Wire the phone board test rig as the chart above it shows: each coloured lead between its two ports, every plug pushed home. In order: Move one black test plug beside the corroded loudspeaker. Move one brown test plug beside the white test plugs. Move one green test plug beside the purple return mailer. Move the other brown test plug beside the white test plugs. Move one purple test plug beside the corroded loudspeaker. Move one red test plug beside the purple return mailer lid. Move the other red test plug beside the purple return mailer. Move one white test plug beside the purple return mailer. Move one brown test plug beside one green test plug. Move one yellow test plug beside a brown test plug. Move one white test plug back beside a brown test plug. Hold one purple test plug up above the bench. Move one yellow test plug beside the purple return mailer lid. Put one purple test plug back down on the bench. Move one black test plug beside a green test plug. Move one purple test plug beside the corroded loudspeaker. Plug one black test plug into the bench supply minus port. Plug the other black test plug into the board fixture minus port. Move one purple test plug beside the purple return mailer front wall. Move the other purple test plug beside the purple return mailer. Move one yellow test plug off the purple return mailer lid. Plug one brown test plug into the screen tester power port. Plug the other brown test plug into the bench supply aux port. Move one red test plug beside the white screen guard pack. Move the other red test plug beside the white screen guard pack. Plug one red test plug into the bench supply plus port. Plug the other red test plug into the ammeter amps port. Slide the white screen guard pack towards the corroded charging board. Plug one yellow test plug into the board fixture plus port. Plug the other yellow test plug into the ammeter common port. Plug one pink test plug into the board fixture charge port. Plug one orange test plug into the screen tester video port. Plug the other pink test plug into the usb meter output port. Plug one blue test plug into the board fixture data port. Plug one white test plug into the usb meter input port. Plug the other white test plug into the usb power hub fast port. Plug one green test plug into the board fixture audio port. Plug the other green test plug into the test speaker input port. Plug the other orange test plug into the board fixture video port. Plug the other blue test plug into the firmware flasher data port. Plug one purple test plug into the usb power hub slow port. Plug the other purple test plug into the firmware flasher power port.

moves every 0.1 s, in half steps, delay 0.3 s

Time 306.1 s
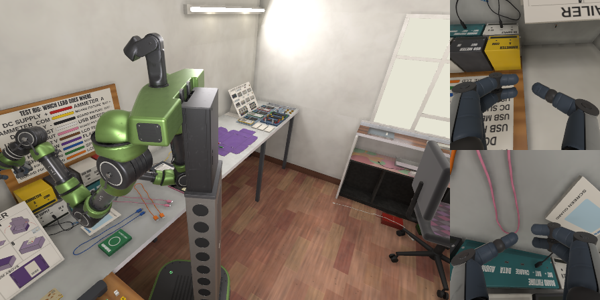C530 R354729506471596499496497400019t500481630i512517631m488517631e449699515 L292653442453585523439487422020t500519629i512482631m488482631e374679424

L656708403476500438500
L632662428482500449500
L592608455488498464500
L551570476
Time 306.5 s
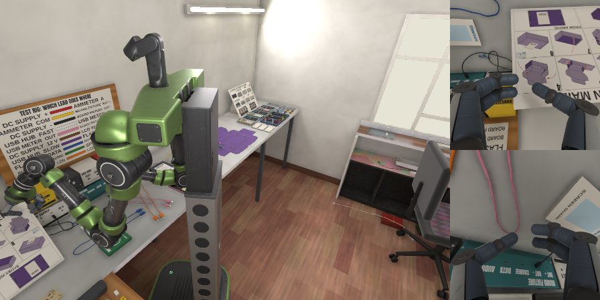C530 R354729506471596499496497400019t500481630i512517631m488517631e449699515 L313684420476597509437491423020t500519629i512482631m488482631e396693412

L521546491
L508534497498500498500
L504526501
hold
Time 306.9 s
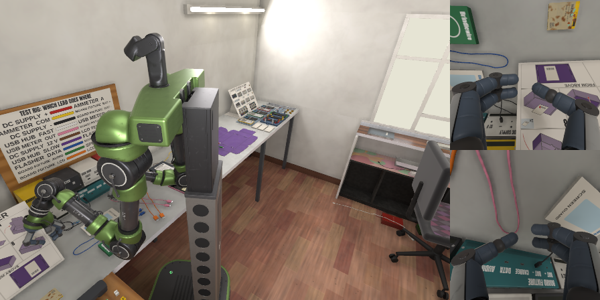C530 R354729506471596499496497400019t500481630i512517631m488517631e449699515 L331706411499600501436500423020t500519629i512482631m488482631e413698406

hold
hold
hold
hold
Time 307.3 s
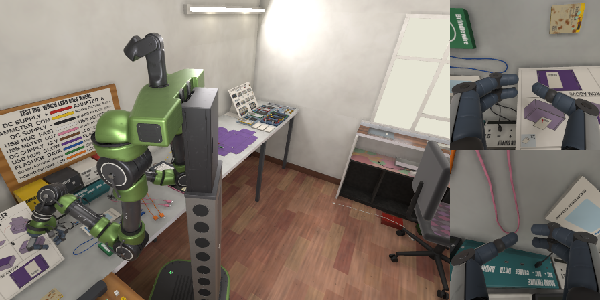C530 R354729506471596499496497400019t500481630i512517631m488517631e449699515 L332711410500600500436500423020t500519629i512482631m488482631e416699405

B494500499
B483499497
B469499495
B458499494
B448499492
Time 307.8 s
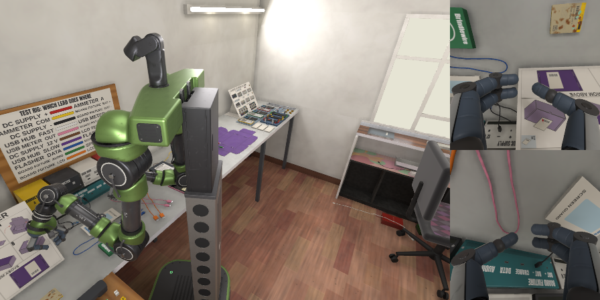C530 R354729506471596499496497400019t500481630i512517631m488517631e449699515 L332712411500600500436500423020t500519629i512482631m488482631e416699405

B441499491
B436499490
B434498490
B434498490
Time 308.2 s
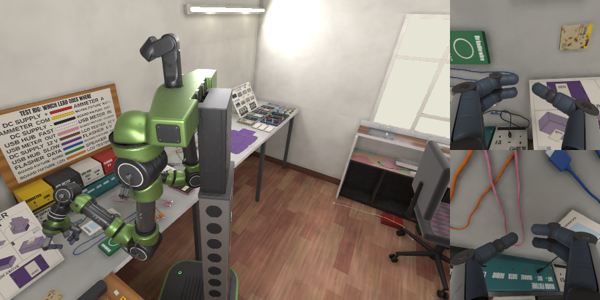C530 R372729507471596499494497400019t500481630i512517631m488517631e467699514 L348711412500600500435500424020t500519629i512482631m488482631e432699405

B437498490
B442499491
B449499492
B459499494
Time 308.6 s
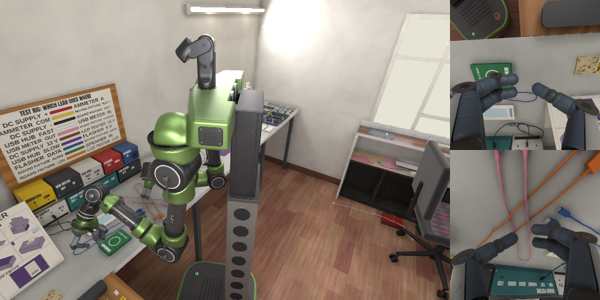C530 R401729507471596500491497400019t500481630i512517631m488517631e496699511 L374712413500600500433500426020t500519629i512482631m488482631e458699403

B470499495
L496502499 B482500497
B494499499
B500495499
